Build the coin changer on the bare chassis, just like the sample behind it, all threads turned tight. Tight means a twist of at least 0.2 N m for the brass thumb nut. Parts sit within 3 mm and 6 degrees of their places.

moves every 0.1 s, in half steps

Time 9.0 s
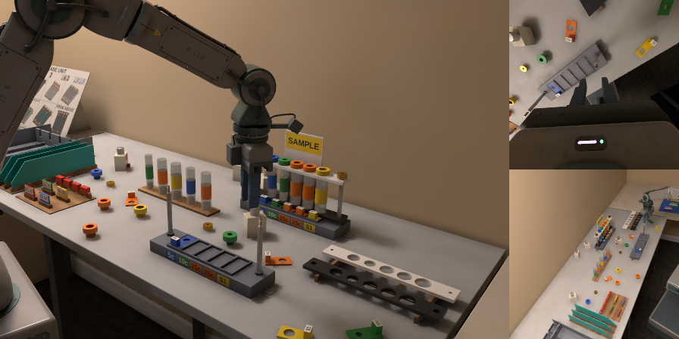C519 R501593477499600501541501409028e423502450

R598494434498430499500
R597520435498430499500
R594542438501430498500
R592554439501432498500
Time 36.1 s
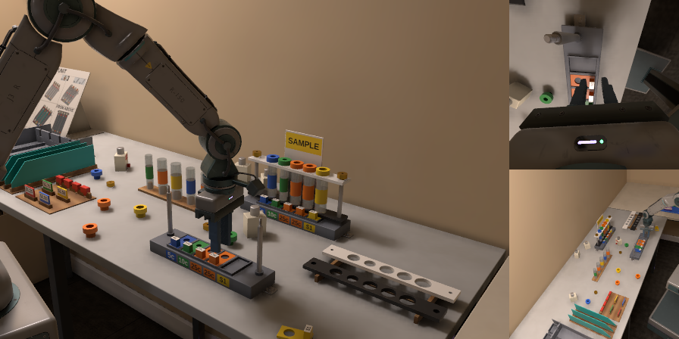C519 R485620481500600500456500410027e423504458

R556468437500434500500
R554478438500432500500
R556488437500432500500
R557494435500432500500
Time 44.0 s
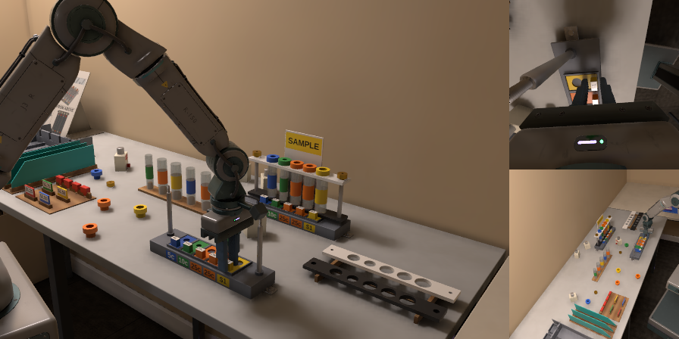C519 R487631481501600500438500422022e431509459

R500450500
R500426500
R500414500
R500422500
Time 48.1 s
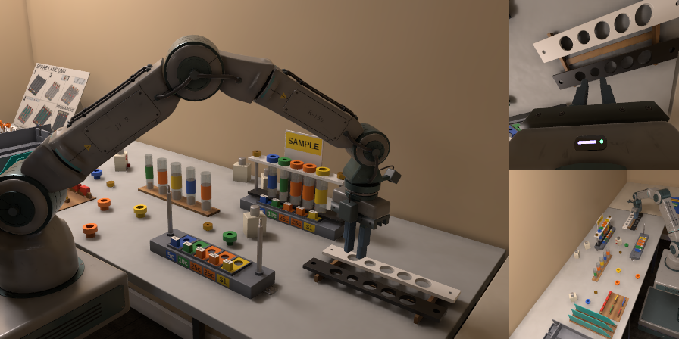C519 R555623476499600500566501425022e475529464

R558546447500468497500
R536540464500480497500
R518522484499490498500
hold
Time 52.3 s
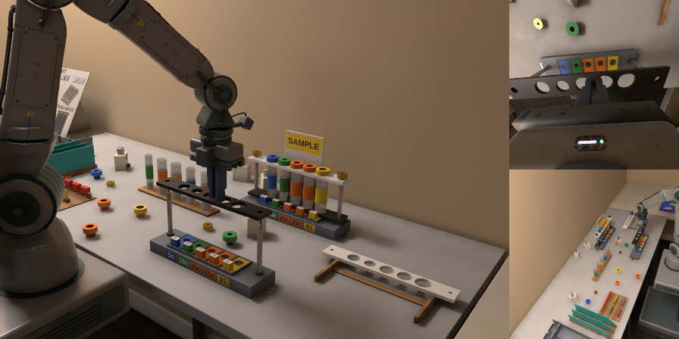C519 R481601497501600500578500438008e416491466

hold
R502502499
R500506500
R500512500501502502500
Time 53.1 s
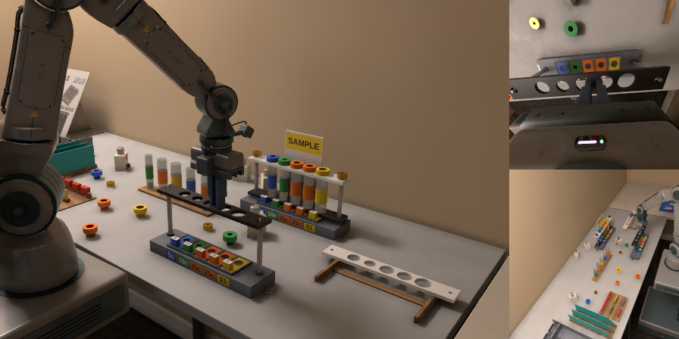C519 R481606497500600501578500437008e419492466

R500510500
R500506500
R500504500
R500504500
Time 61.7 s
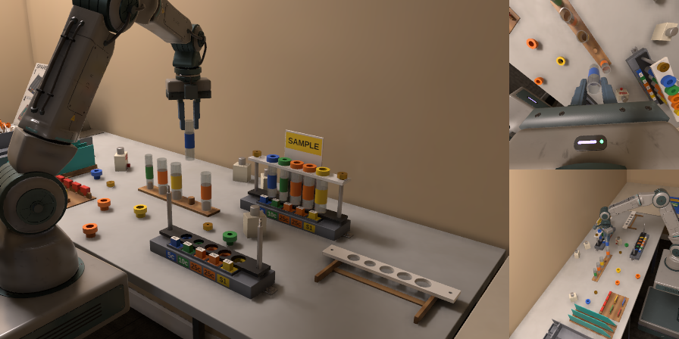C519 R457580572500600500594500533025e431500490

R509482391499470498500
R508512384499470498500
R508530384498470501500
R509546391498470501500
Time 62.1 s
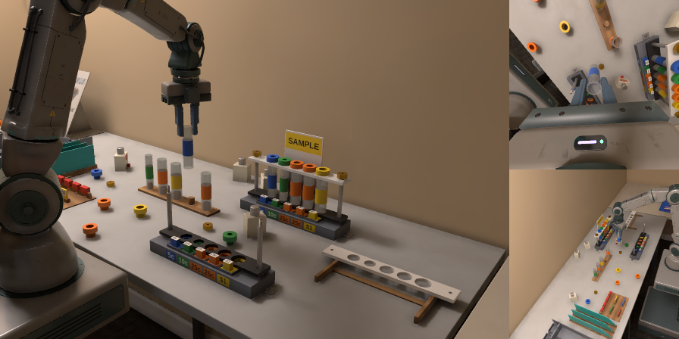C519 R459581547500600500585500553025e419493475

R508558397500470500500
R506566401500472500500
R507572405499474498500
R507574408497476500500
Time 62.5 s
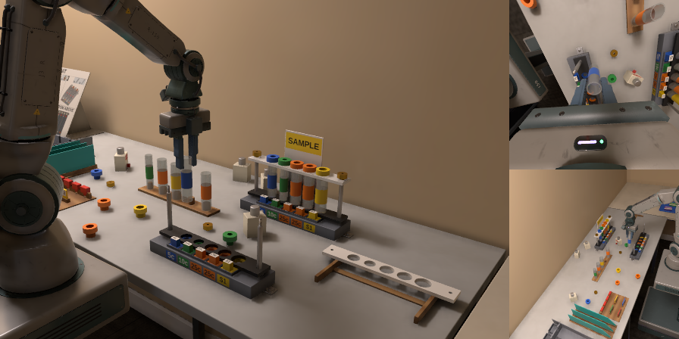C519 R461593528499600500573500568025e412490469

R506572414498476501500
R503556442500484500500
R502538473500492500500
R501518492
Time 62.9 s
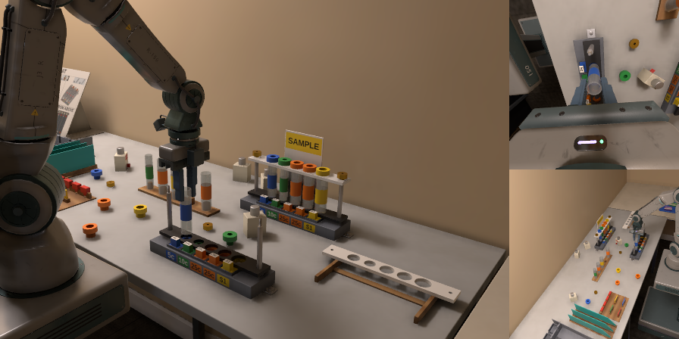C519 R462606513499600500563500578025e414491468

hold
hold
hold
hold
R498500501
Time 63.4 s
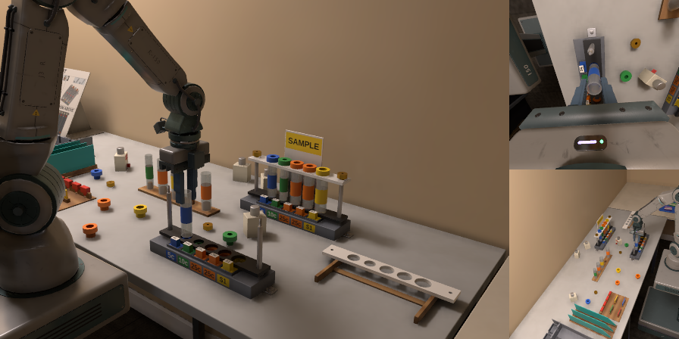C519 R462608513499600500562501578025e415491468

R497502500
R497504500
R499506498
R500508500
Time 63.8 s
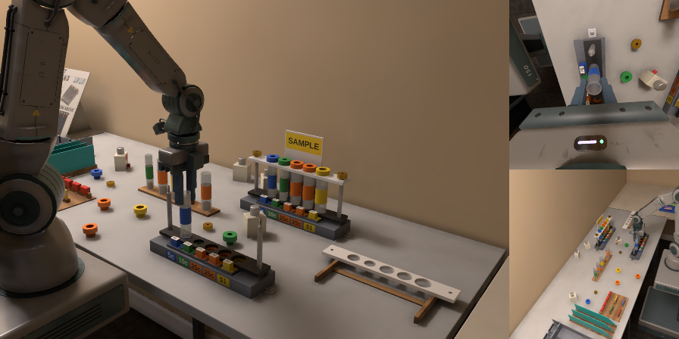C519 R462609513499600500563501578025e415491468

R500506500
R500506500
R500500500
hold
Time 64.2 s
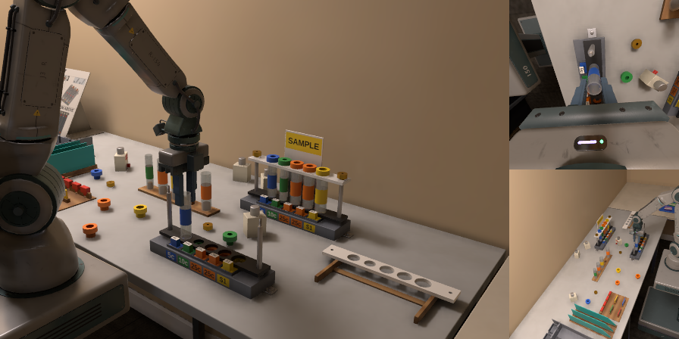C519 R462609513499600500563501578025e416491468

hold
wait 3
R500498500
R500496500
R500496500
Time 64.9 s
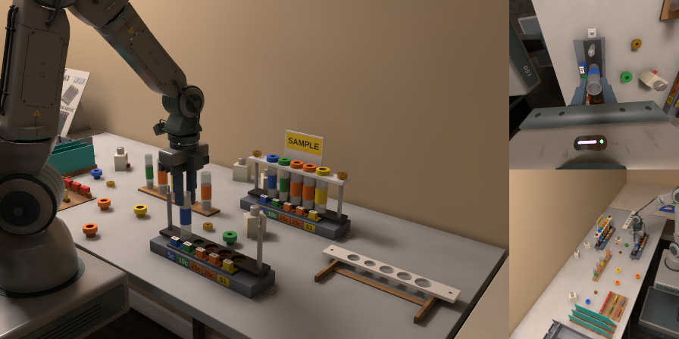C519 R462609513499600500563501578025e415491468

hold
hold
R500502500
R500504500
R500506500
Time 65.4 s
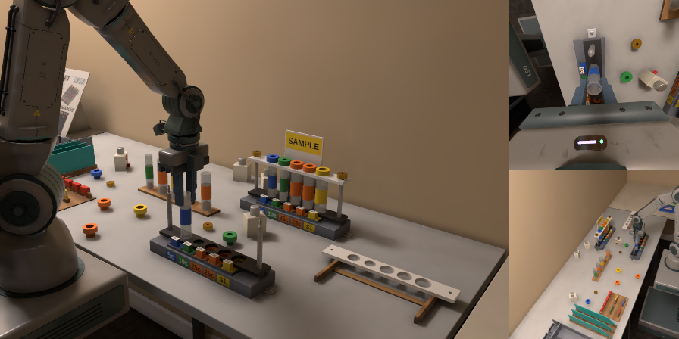C519 R462609513499600500563501578025e416491468

R500506500
R500506500
R500508500
R500508500
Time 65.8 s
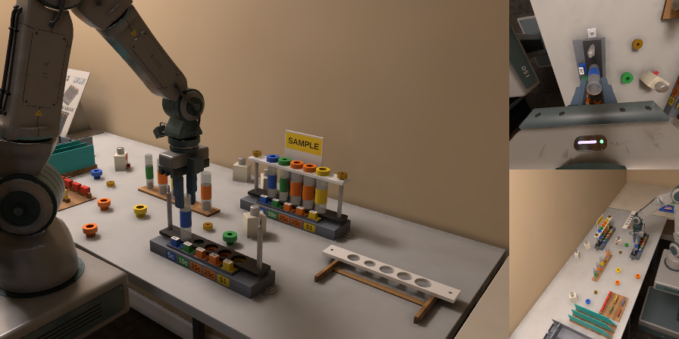C519 R462611513499600500562501578025e417491469

hold
R500502500
hold
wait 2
R500500500500500500513
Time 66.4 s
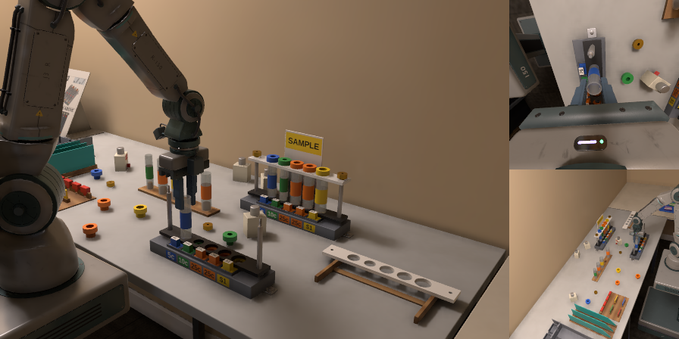C519 R462611513499600500562501578025e418491469

hold
hold
hold
hold
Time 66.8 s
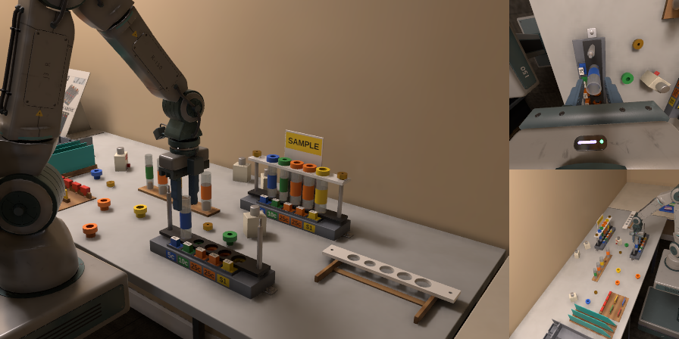C519 R462611513499600500562501578038e418491469

hold
hold
R500470500
R498442507
R484432538
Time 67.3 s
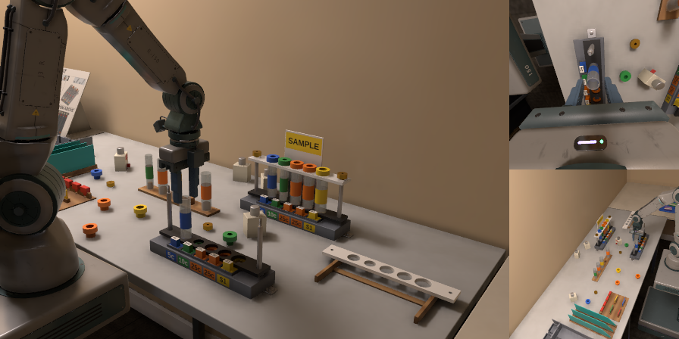C519 R462605513499600500563501578038e412490468

R471436571
R463448595
R456460606
R454474610
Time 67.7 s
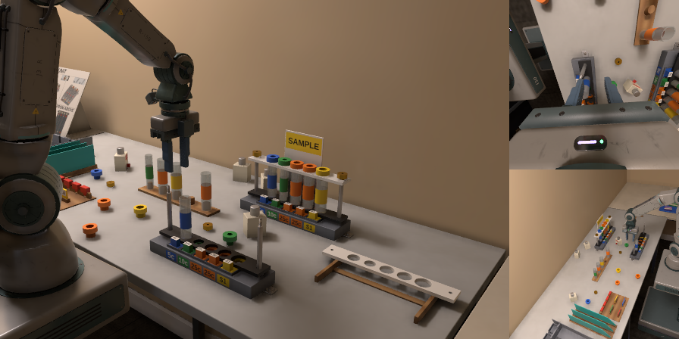C519 R454594532499600499563501578038e411490470

R453484613
R455490614
R455494614
R453498613
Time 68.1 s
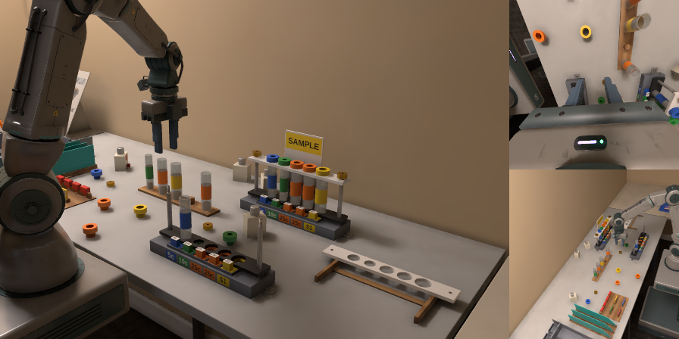C519 R444591556499600499563501578038e421494481

R453502613
R453508613
R453514613
R454522610e523552591
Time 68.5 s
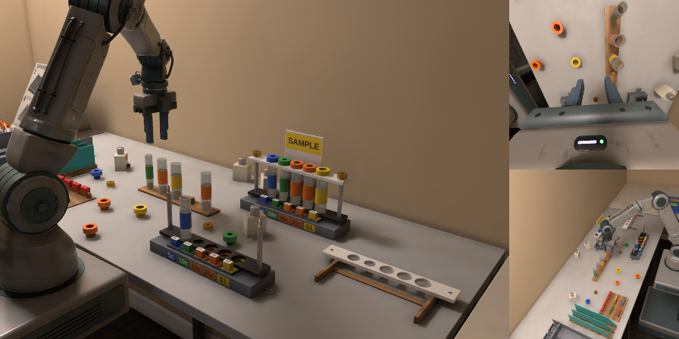C519 R433592581500600499563501578038e429503499

R455532609e514558593
R457544604e504566593
R460552598
R469552575
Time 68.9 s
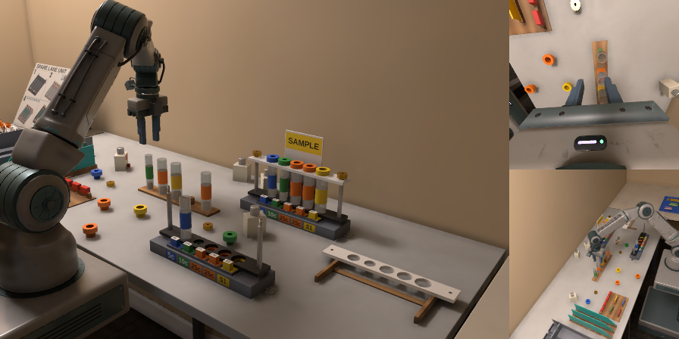C519 R424601603500600499563501578038e430517520

R481544548
R493524521
R499508506503502500500
hold
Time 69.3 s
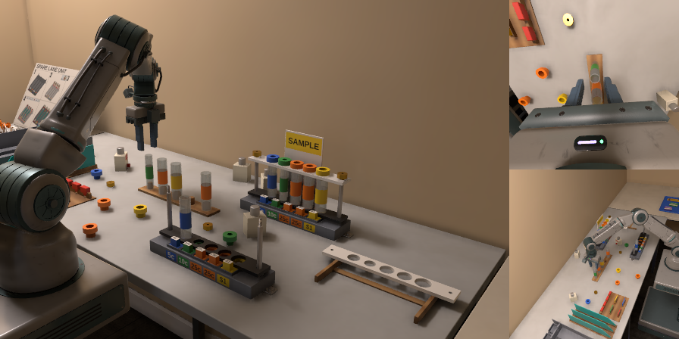C519 R421607610500600500563500578038e429523526

hold
hold
hold
R502516499
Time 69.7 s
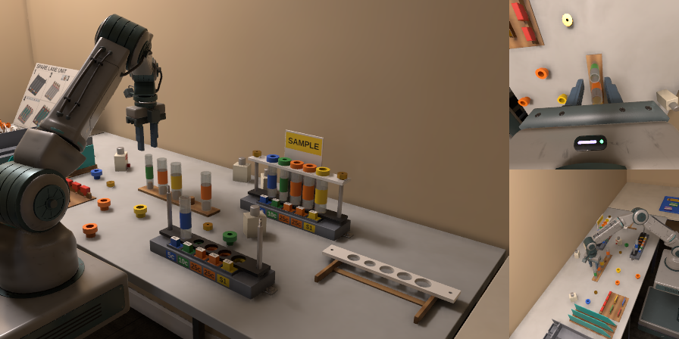C519 R421608610500600500563500578038e429523526

R503536500
R503546500
R503542500
R502530499
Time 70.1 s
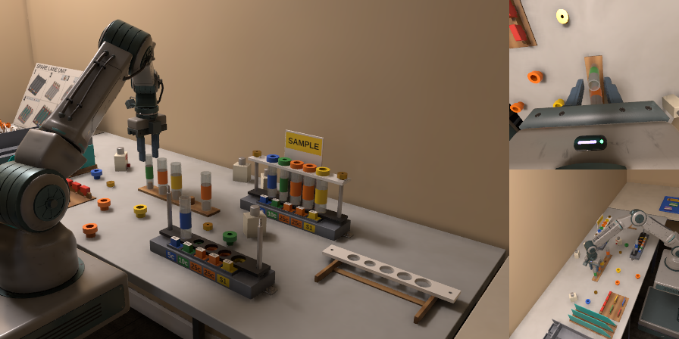C519 R422617610500600500563500578038e430526528

R500518500
hold
hold
R500500500500500500480
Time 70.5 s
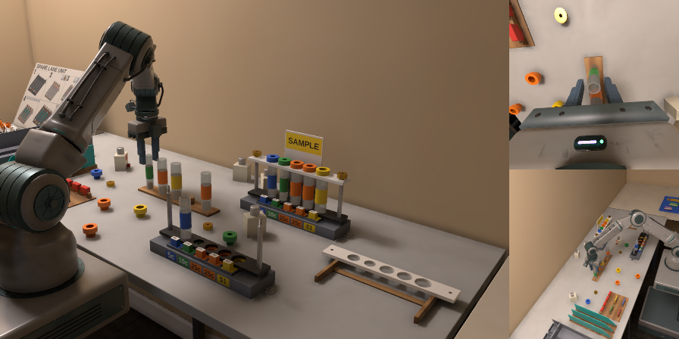C519 R422618610500600500563500578038e430526529

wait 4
R500500500500500500495
hold
hold
R502480499
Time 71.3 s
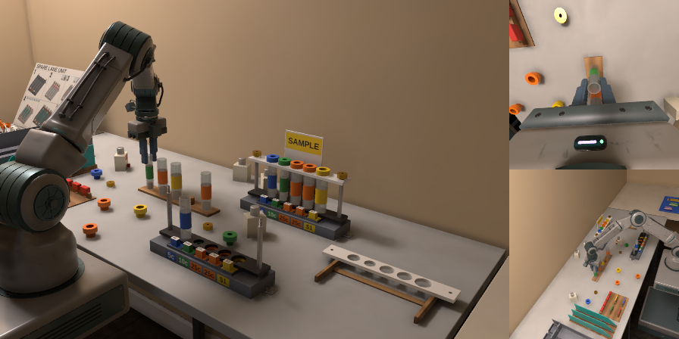C519 R422618610500600500563500578022e430526529

R502454499
R500418500
R500392500
R500380500
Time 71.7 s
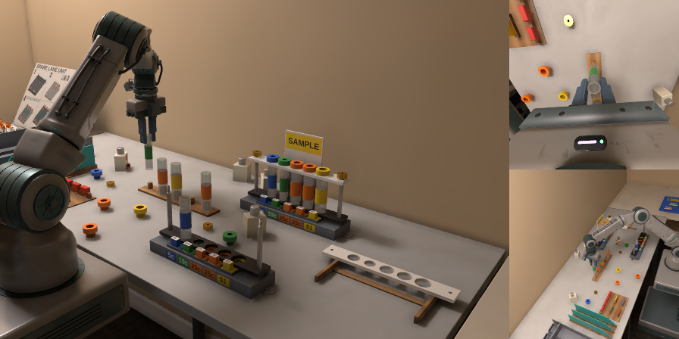C519 R422599610500600500563500578022e428521525

R503382495
R512394476
R525412450
R537446420
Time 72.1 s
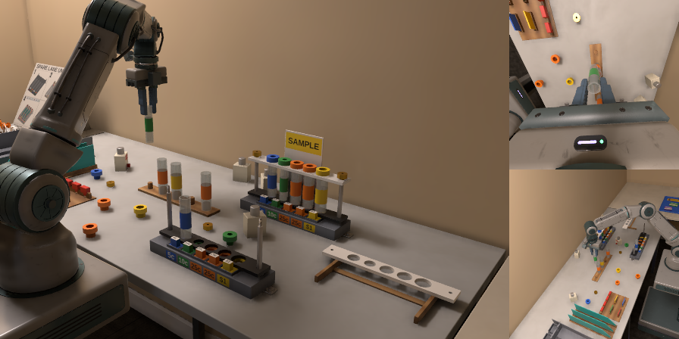C519 R425578603500600501563500578022e427513517

R546480400
R549496391
R549500391
R549500391
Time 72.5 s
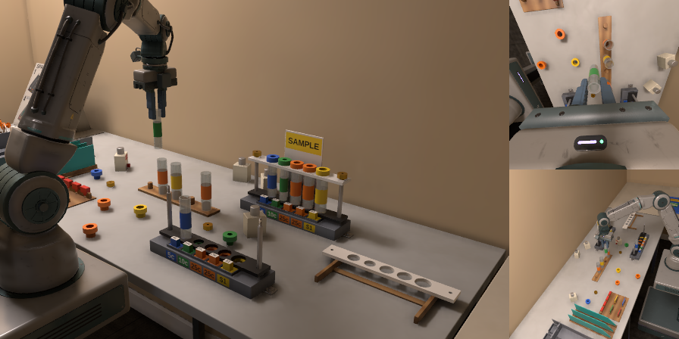C519 R436577579500600501563500578022e426501496

R549500391
R551498389499498498500
R552500391
R550500392
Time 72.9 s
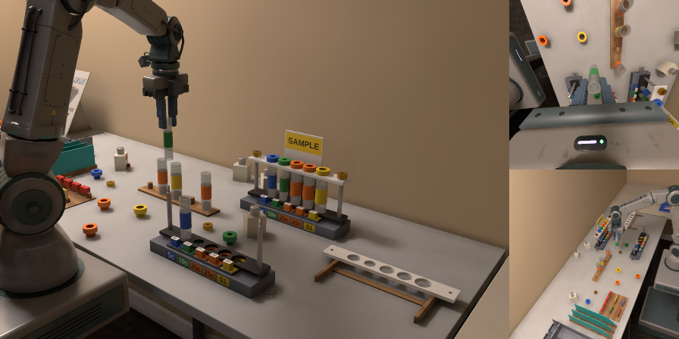C519 R446577558500600501562500578022e418493479

R550500392
R551500389
R551500389
R550498392
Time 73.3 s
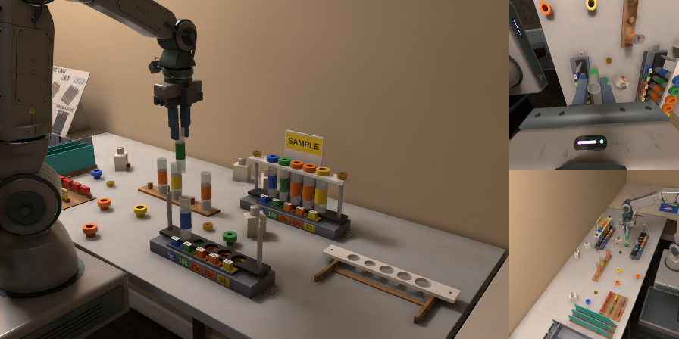C519 R458577532500600501562500578022e406490469

R550500392
R550508392
R547520397
R533556429
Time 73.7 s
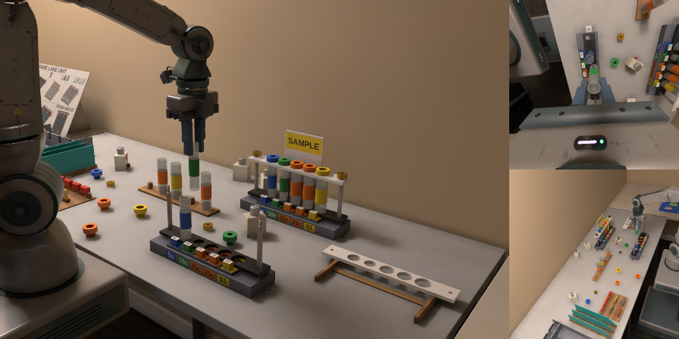C519 R468580510500600501563499578022e400489464

R519592460
R508614484
R502612496
R498582501
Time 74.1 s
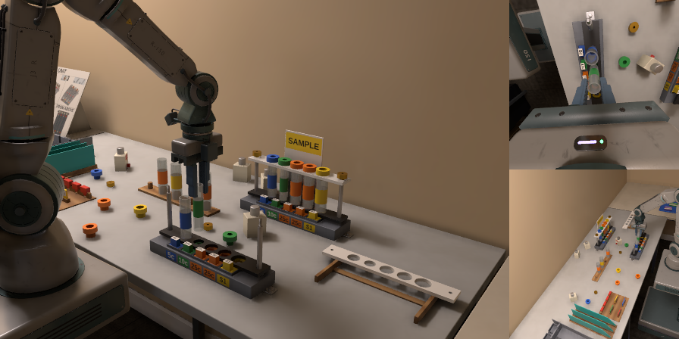C519 R470604506499600500562500578022e412490467

R498548501
R498520501
R500506500
hold
hold
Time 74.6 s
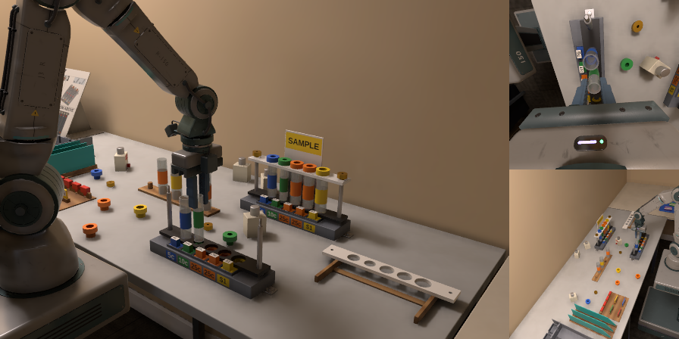C519 R470608506500600500562500578022e416491468

hold
R500502500
R499504498
R499506498
R500506500
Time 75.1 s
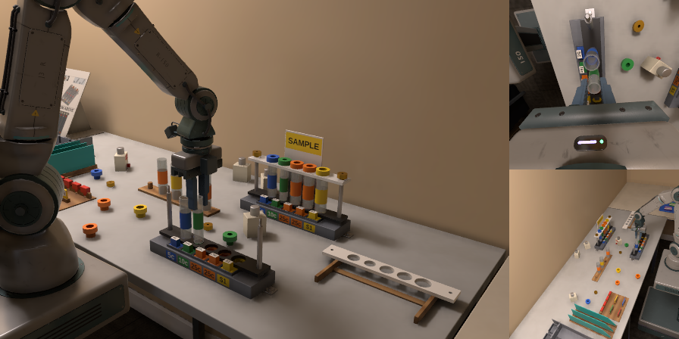C519 R470609506500600500562500578022e417491468

R500506500
R500506500
R500500500
hold
hold
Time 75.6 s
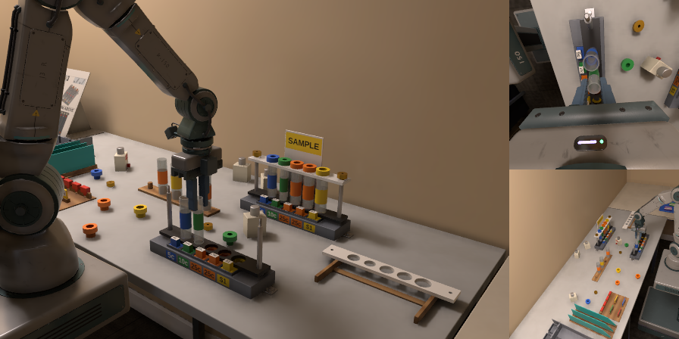C519 R470609506500600500562500578022e417491468

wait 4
R500498500
R498496501
hold
hold
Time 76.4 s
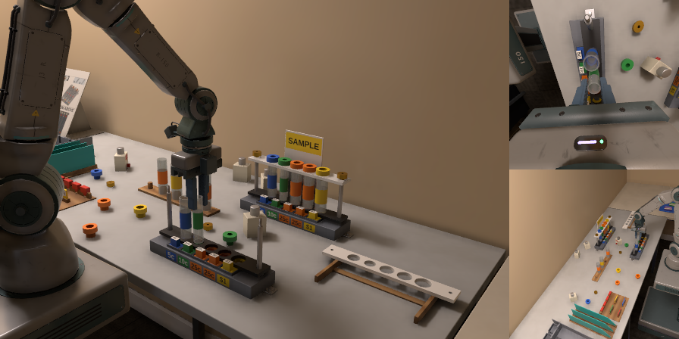C519 R470609507500600500563500578022e417491468

R500502500
R500506500
R499506498
R499506498
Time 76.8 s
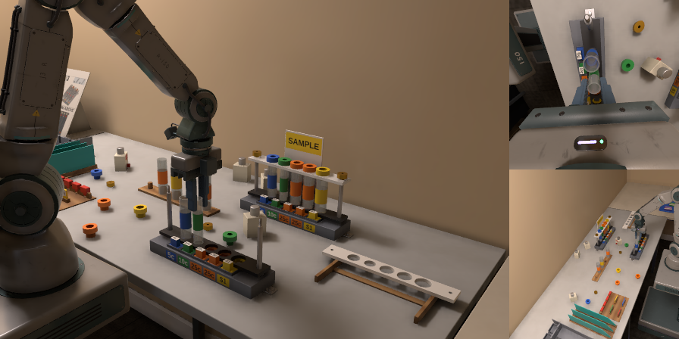C519 R469610507500600500562500578022e417491468

R500506500
R500506500
R500506500
R500506500
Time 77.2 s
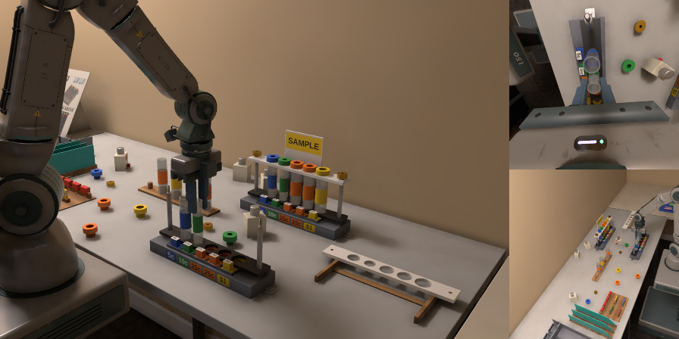C519 R469611506500600500563500578022e418492468

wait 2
R500500500
hold
R500500500500500500513
hold
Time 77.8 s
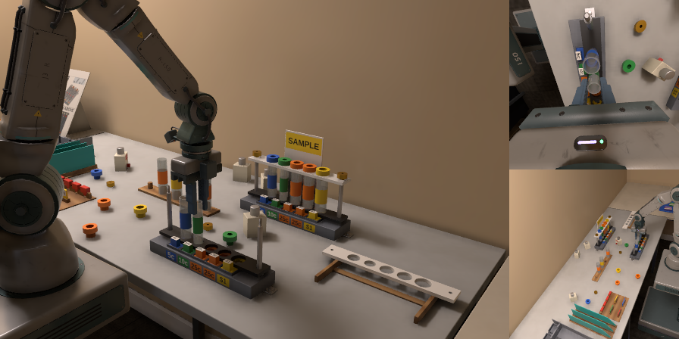C519 R469611507500600500563500578030e419492469

hold
hold
hold
hold
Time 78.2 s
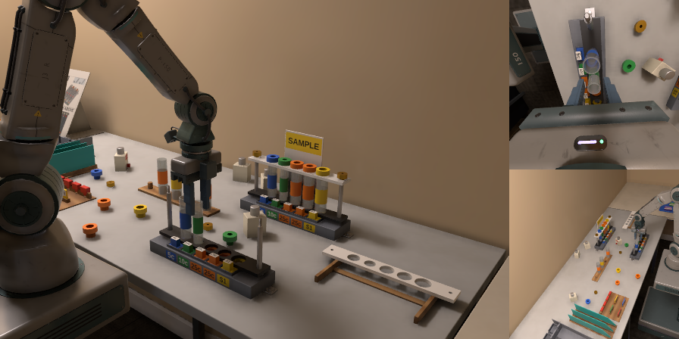C519 R469611506500600500563500578035e419492469

hold
R500474500
R498448507500500500503
R486440537
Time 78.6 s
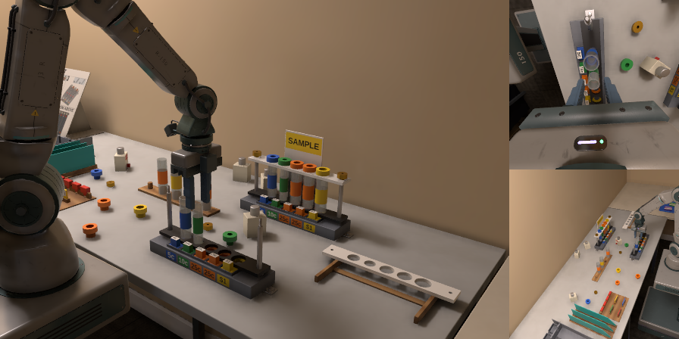C519 R469606507500600500563500578038e415491468

R473450569
R466466593
R462478604500500500505
R460484608
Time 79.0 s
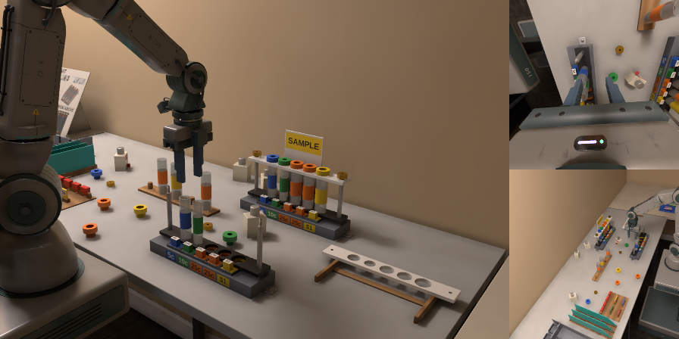C519 R462598525500600500563500578043e413491470

R459486606
R459488606
R459492606501500502500
R460498608
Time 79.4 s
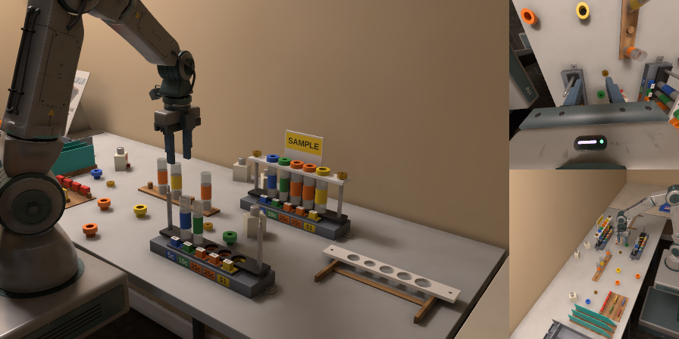C519 R453595548500600500563500578043e420494479

R458504609501500502503
R459512606
R460520605
R459524603
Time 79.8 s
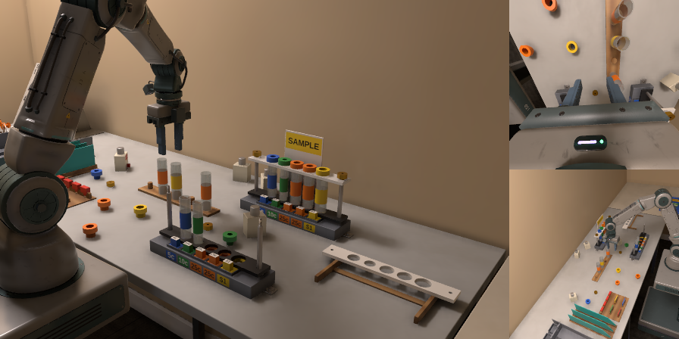C519 R444597571500600500563501578046e427500494

R459528603
R462528604
R464528600
R471530576
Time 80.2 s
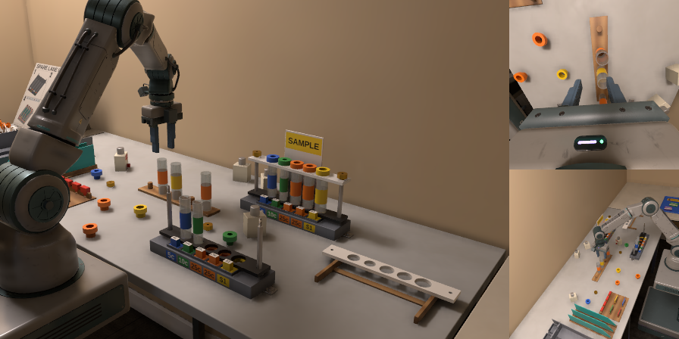C519 R435603594500600499563501578046e430511512

R480530549
R492518522
R498506507
hold
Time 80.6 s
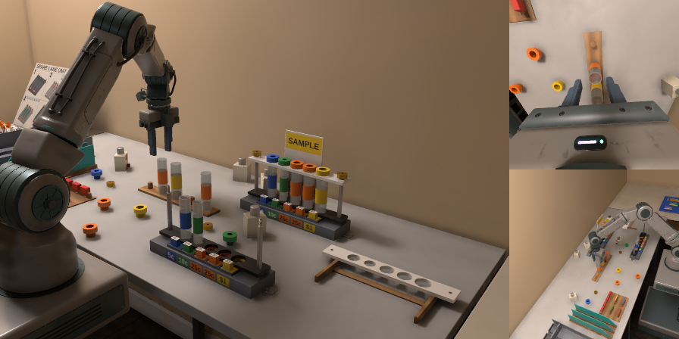C519 R433608600500600500563500578046e430516519

hold
R503516500
R506534501
R504544502
